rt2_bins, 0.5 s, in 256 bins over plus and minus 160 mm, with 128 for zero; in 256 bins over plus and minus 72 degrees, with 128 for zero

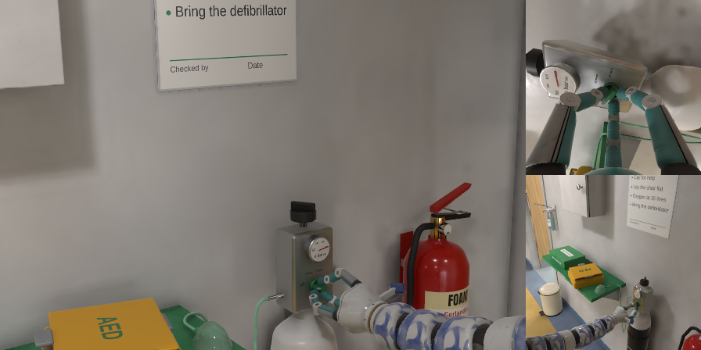R 670 459 976, 71 71 0, -18 19 -97, 12, tips 0 -16 147, 11 7 147, -11 7 147. Camera -642 304 1492, 96 20 -21, 20 -98 -2

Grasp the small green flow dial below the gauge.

0 127 129 128 128 128 128 255 128 136 125 119 123 122 139 121 122
